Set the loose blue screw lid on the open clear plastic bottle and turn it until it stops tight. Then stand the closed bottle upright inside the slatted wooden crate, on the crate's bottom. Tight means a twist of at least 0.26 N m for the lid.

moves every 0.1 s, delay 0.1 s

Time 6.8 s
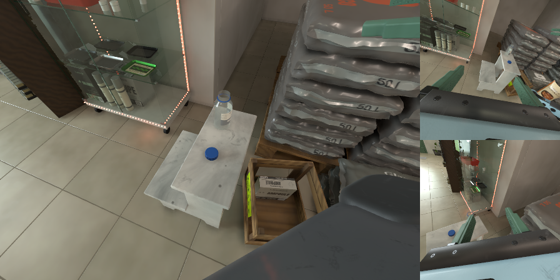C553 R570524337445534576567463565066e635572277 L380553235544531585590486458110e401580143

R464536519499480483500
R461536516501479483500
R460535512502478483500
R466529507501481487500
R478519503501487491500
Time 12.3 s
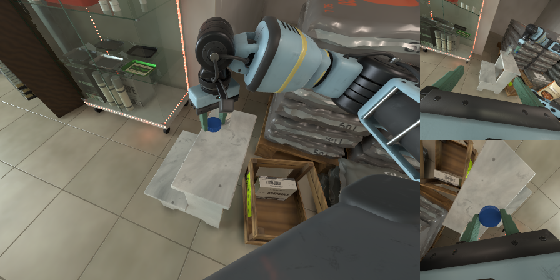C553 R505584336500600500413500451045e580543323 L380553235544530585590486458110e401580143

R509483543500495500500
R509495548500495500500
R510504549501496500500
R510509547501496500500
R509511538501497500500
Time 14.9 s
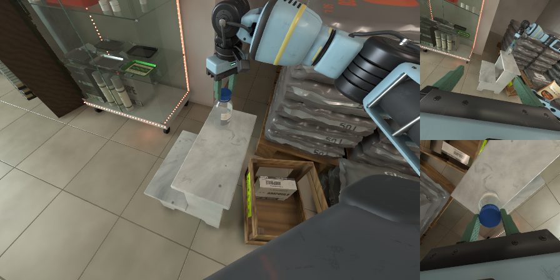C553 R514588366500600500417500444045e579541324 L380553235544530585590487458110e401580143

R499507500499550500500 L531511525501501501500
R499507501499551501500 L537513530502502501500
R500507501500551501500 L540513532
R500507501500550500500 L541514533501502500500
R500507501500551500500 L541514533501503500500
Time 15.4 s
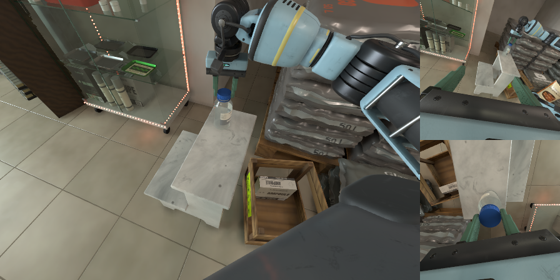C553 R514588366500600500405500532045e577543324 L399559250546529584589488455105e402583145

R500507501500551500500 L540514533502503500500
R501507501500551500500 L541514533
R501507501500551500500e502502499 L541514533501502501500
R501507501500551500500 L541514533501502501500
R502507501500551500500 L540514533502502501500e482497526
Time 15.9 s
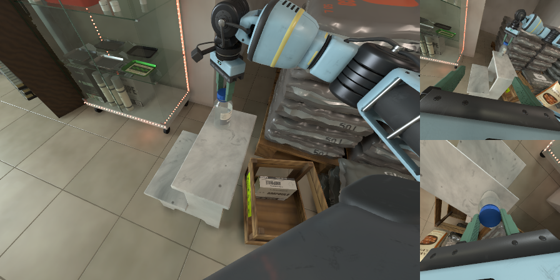C553 R514588367500600500460500592045e577544324 L419566266549528582587490451105e397582150

R502506501500551499500 L540514533502502500500e486506534
R502504500500547499500 L540514533501502500500e494516541
R504494498500527499500 L540515533501502500500e505528545
R507483495500504500500 L541514533502502501500
R509481491500485500500 L541514533
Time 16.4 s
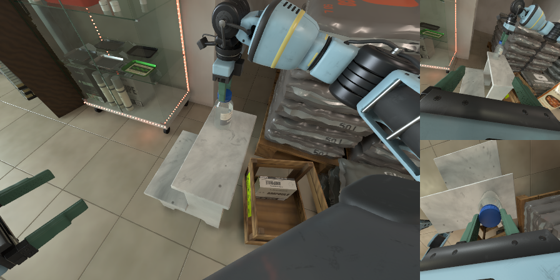C553 R515587366500600500537500593045e579543323 L443574285553526581584492447105e394591174

R512489487500474500500 L541514533501502500500
R514497486500470500500 L541515533501502500500
R514500486500469500500 L541515533501502501500
R513500486500469500500 L541514532501502501500
R512501487499471500500 L541515533501502501500
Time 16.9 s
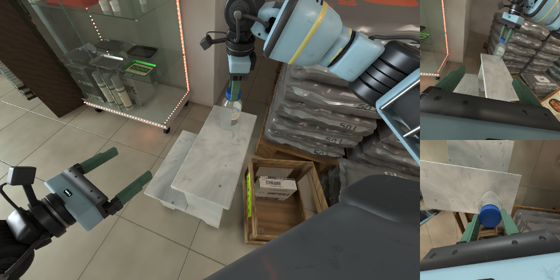C553 R522582359500600501488499599045e589543322 L465581302556524579582495444105e411606197

R508501492499482500500 L541516533502502500500
L541515533
L541515532501501501500
L541515533501502501500
R500500500 L541515533502502500500
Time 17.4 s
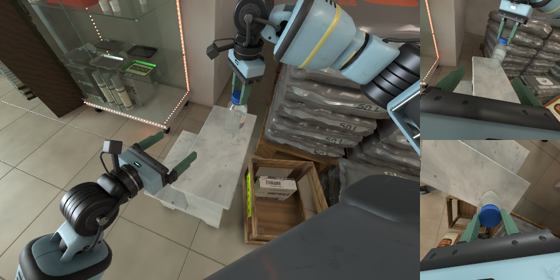C553 R525583356500600500467500594045e592543321 L487589320558522578580497441105e429610214

L540515533502502500500
L540515533e527493530
L539515534501501501500e527490531
L538515536501501501500
L537515537
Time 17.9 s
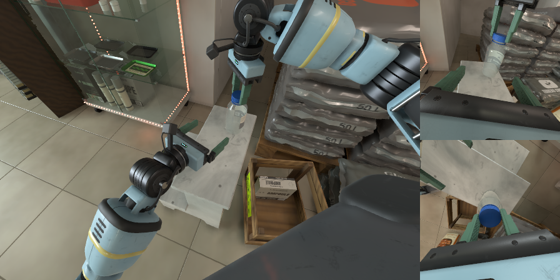C553 R525583356500600500467500595045e592543321 L506596336561519577579499438105e441608227

L534514537500500500500
L531513536
L526512533500500500500
L521510526
L511506515
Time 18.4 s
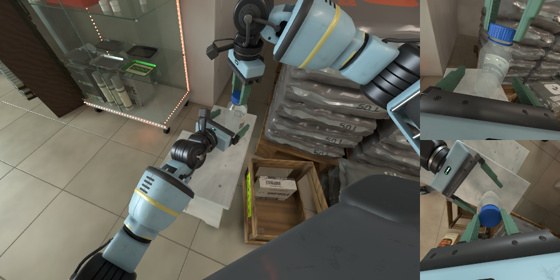C553 R525583356500600500467500595045e592543321 L525603357562519576578500437105e456594247

hold
hold
hold
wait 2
L500501501500500500483
L501500501500500500478
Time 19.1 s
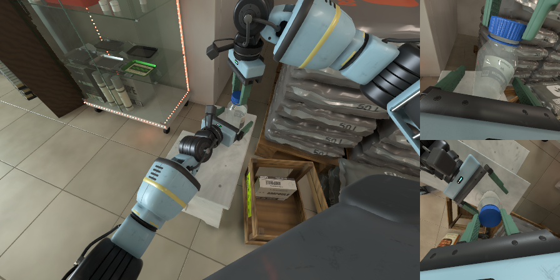C553 R525583356500600500467500595045e592543321 L527604359561519577578500438105e457593249

L502500501
L502500501
hold
hold
L500500500500500500460
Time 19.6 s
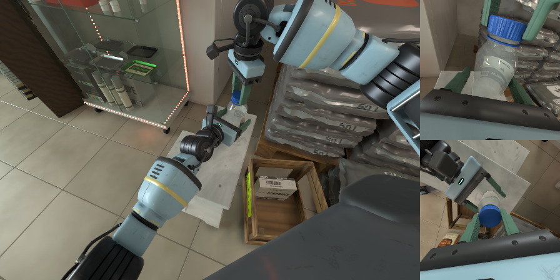C553 R525583356500600500467500595045e592543321 L528604360561519577578500437083e458593249

L500500500500500500460
L500500500500500500460
L500500500500500500490
R500500500500503499500 L500500500500500500490
R501500500500520499500 L500500500500500500490
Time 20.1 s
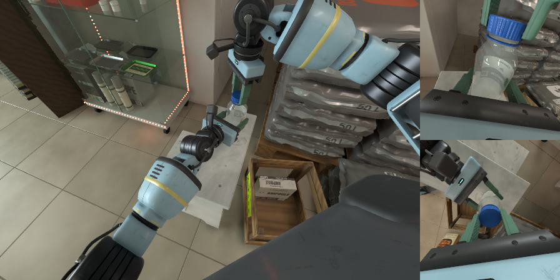C553 R525583356500600500468500595045e592543321 L528604360561519577578500437064e458593249

R501500500500539500500
R501500500500548500500
R501500500500550499500 L499500501
R501500499500550499500
R501501499499550499500e500499500
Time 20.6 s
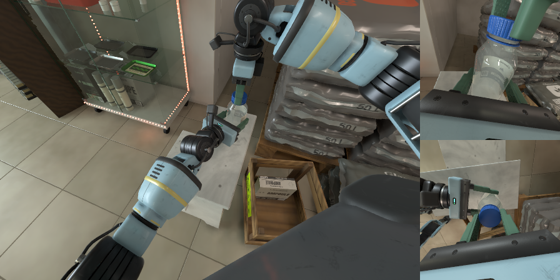C553 R525583357500600501533500595045e592544321 L528604360562519576578500437064e458592249

R501500499499549499500
R501500499499549499500
R501500499499550499500
R501501498499549499500
R501500498499543499500
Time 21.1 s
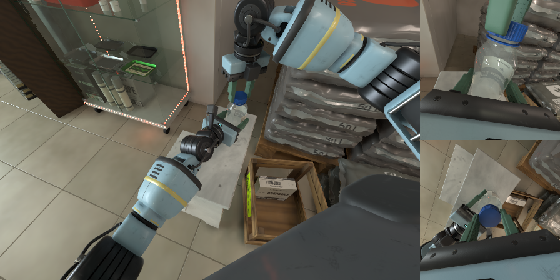C553 R525583357500600500595500531045e591545321 L528604360562519576578500437064e458592249

R501500498499538499500e502493500
R501500498499536499500
R500500499499533499500
R500501499499522499500
hold
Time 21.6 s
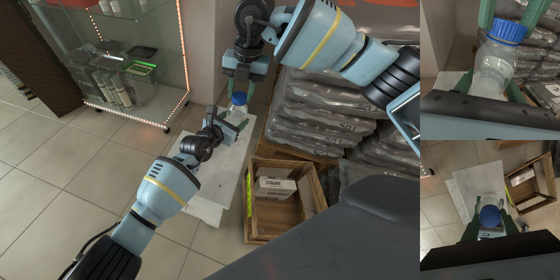C553 R525583356500600500591500459045e592544321 L528604359563519576577500436064e457592250

hold
hold
L498501503500497500540
L498501503500497500540
L499501503500498500539
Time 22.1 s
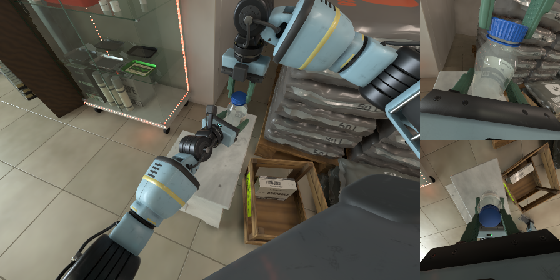C553 R525583356501600500589499455045e592544321 L528604360562519576577500437080e457592250

hold
L500500501500499500500
L500500500
L499499499
L495498493
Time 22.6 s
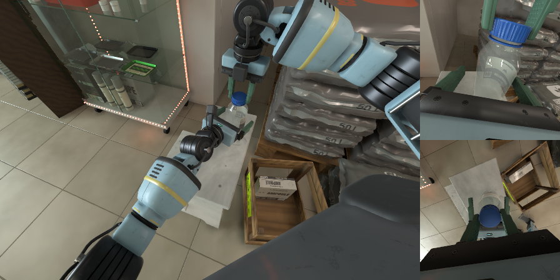C553 R525583356501600500589499455045e592544321 L528604360562519577578500437104e458593249

L488498486
L482497478
R502500499 L478495472
R510500492 L476495469
R520499485500499501500 L476494471
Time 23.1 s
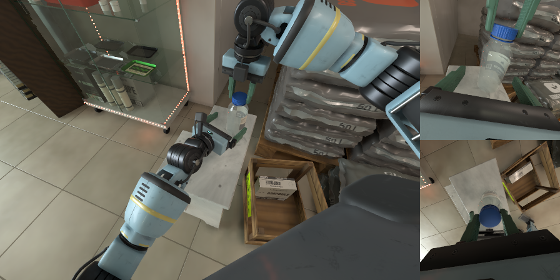C553 R526583355501600500589499455045e592544321 L519602349561519577578500438104e453601240

R531499477500498501500e538497486 L481495476
R539500471499497500500 L486497482
R543500468499497499500 L493498490
R543501468499497500500 L498499497
R543503469499497500500
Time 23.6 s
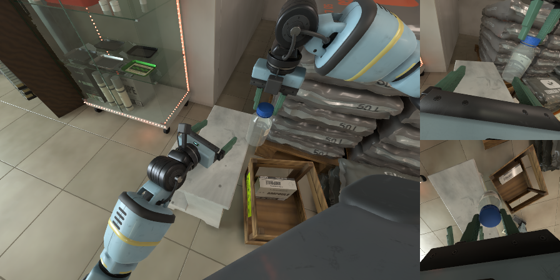C553 R547583340500600500591500459045e616543309 L511600339561519577578500437104e445608229

R543505469500497500500
R542510469500497500500
R540516470499497500500
R537523472499497499500
R534530475499497499500
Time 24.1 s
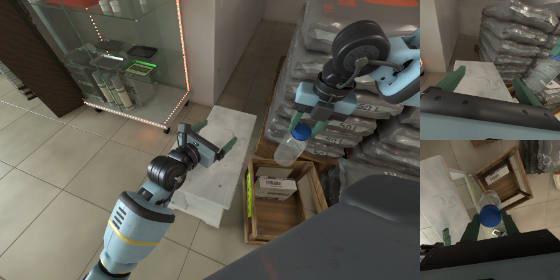C553 R567589325500600500593500464045e634539293 L511600339562519577578500437104e445607229

R528537479500497500500
R523543483
R517547487500498500500
R514549490500498500500
R512550492500498500500
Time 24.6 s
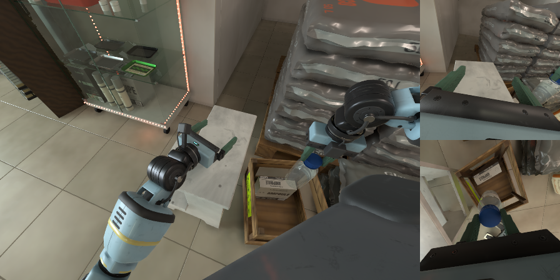C553 R580611316500600500595500469045e644535279 L511600339562519577578500437104e445607229

R511550493
R508551494500499500500
R506551495500499500500
R503551498
R501552499
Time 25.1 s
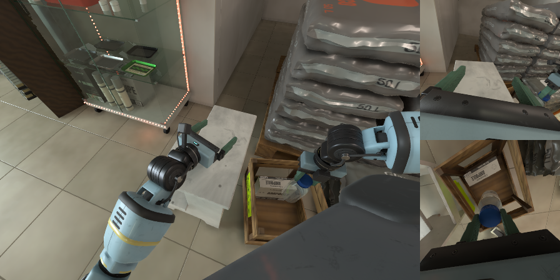C553 R585642313500600499596500471045e641543283 L511600339561519577578500437104e445607229

R500552500e486525516
R500552500e484525516
R500551502
R500552499
R500552500
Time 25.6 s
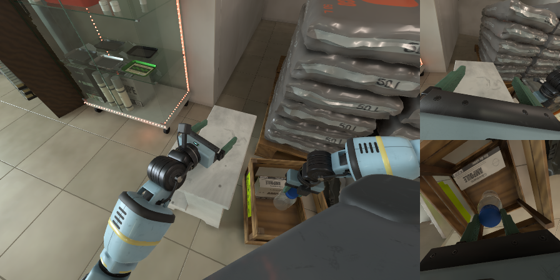C553 R585671313500600499596500471045e632559291 L511600339561519577578500437104e445607229

R500552500
R500551500e477532506
R500549500e476531505
R500542501e478529502
R501535500e480525499 Le497499501
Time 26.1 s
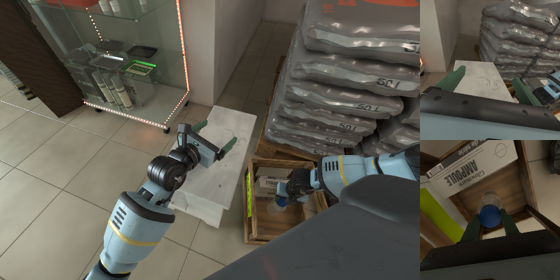C553 R585698312500600499596500471045e620576293 L512600339561519577578500437104e445607229

R500526501e484518499
R500519501501500500500e488514499
R500514500
R500511500
R500506500
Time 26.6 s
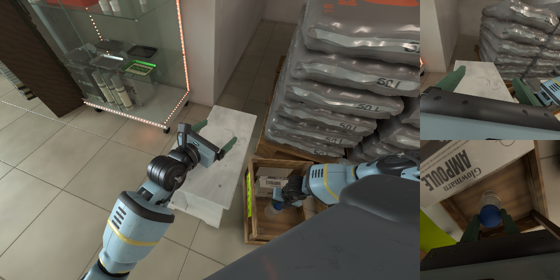C553 R585708312500600500596500471045e614583292 L511600339561519577578500437104e444607230

R500503500
hold
hold
R500503500500500500524
L500500500
hold
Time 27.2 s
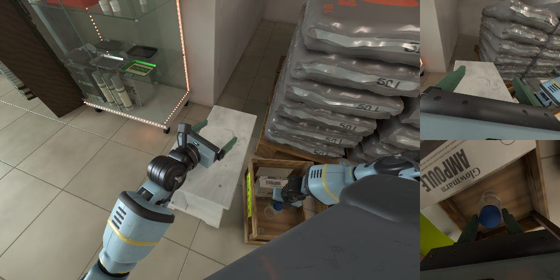C553 R585709312500600500596500471059e613584292 L512600339562519577578500437104e445607230

hold
R500494500
R500484500
R500472501
R500462500
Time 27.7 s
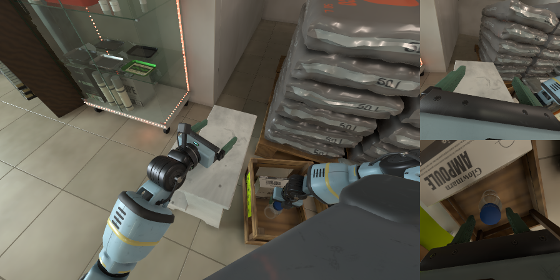C553 R585702312500600500596500471069e617580293 L511600339562519577578500437104e445607229

R500456499
R500454500e522467501
R500454500
R500454499
R500454499
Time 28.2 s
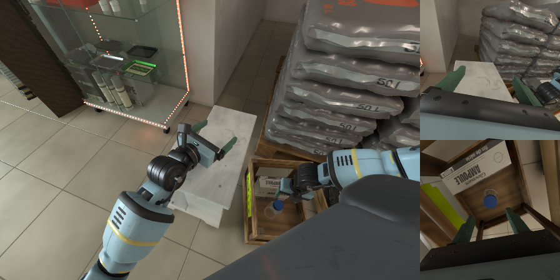C553 R585678312500600500596500471069e629563292 L511600339562519577578500437104e444607230

R500454500
R500459500
R500468499
R500479499
hold
